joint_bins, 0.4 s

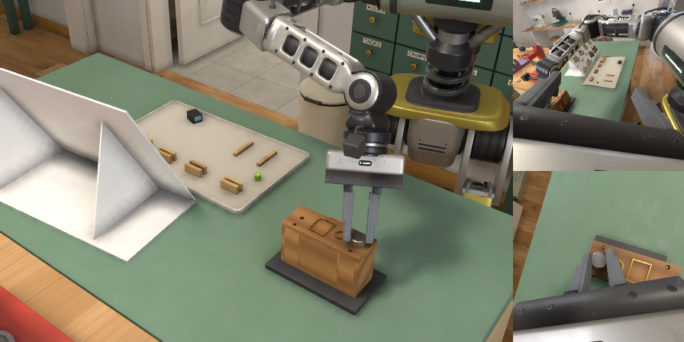R joints 95 25 -102 89 -111 63 60, 576 -67 110, 49 10 -87, 19 -98 -1, 22. L joints 39 32 11 140 -66 87 -23, 268 106 363, 9 -96 -25, -92 1 -38, 110. Torso joints 426. Base. Camera 1322 32 734, -78 -27 -57, -33 94 0

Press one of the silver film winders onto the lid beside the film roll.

128 128 128 129 126 128 129 79 127 128 128 128 128 128 128 255 128 128 128 128
